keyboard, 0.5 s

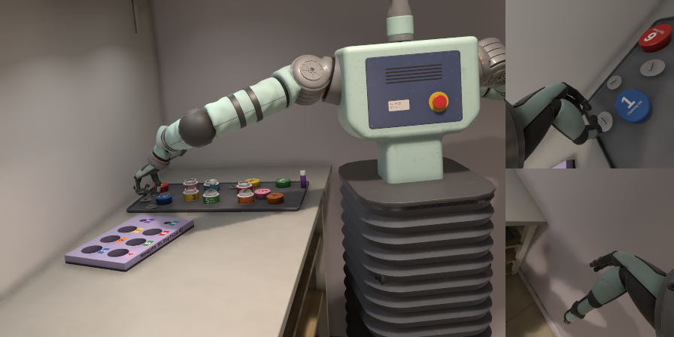R 476 380 1866, 0 100 0, -7 0 100, 81, tips 13 -10 103, 18 89 104, 3 90 105. L -350 505 1697, 0 100 0, 96 0 -28, 5, tips 15 -27 90, 15 -53 91, 6 -36 62. Base. Camera 544, -2 25 97, 100 8 0

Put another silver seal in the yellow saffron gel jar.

L> f17 e46
